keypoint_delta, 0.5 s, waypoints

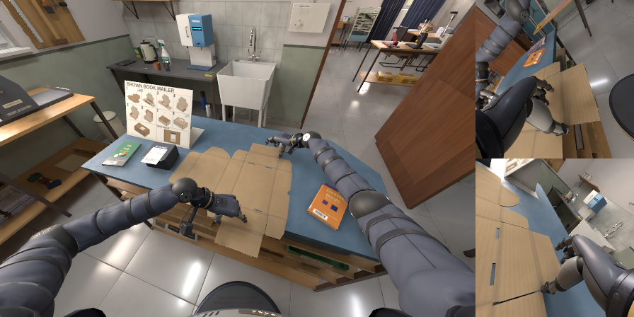R 185 561 611, -19 96 22, -60 -29 74, 56, tips 14 -2 125, 15 96 125, 6 44 75, -10 40 66, -22 39 59. L -22 570 238, 13 99 0, -99 13 1, 56, tips 16 2 124, 15 -96 125, 6 -44 74, -10 -40 66, -21 -39 60. Base. Head 0 46. Camera 590, 0 72 70, 100 0 0

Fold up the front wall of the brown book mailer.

R446502528490498515509494515t503502500i500501500m500500500r500500500l500500500 L561501456497500504505498491t499501500i500500500m500500500r500500500l500500500 B500500500
